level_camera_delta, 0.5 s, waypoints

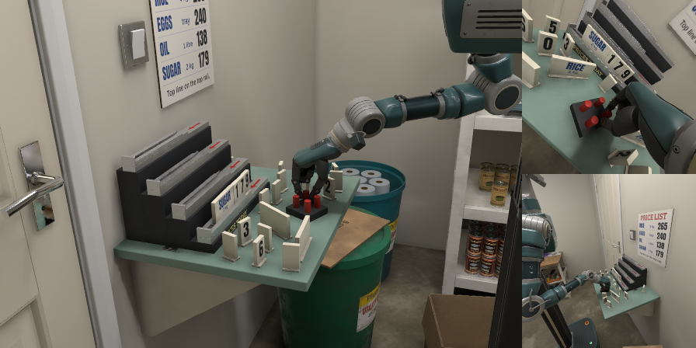R 86 493 1091, -14 99 1, -99 -14 10, 3, tips 15 33 124, 16 58 125, 6 44 69, -10 40 61, -21 40 55. Base. Camera 1331, -1 37 93, 100 4 0

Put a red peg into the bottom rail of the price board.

R443433526500483498497t501511497i502490497m500500495r500500496l499501497 B500500500
